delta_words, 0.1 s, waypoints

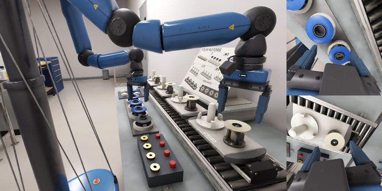R 263 185 390, 0 100 0, 67 0 -75, 84. L -35 269 782, 0 100 0, 84 0 -55, 94. Base. Camera 322, -1 31 95, 100 3 0

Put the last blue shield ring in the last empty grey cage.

R up 1 away 1 cw 1 L left 5 away 51 tipaway 0 B501500500
